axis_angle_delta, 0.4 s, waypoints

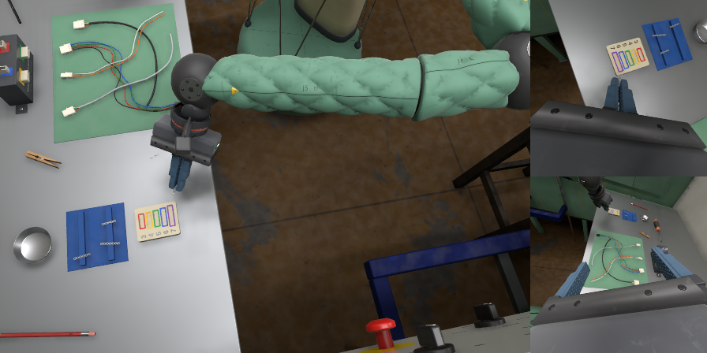R 623 -66 240, 56 69 -46, 82 -39 41, 110. L 857 371 47, 57 23 -79, 44 -90 5, 4. Camera 947 647 779, -28 -22 -94, -71 70 5

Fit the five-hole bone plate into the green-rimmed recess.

right position: 0.0 0.0 0.0; rotation: 0.72 -0.64 0.27 0.1
left position: 2.9 0.2 -0.1; rotation: -0.03 0.13 0.99 17.1; gripper: 0.6
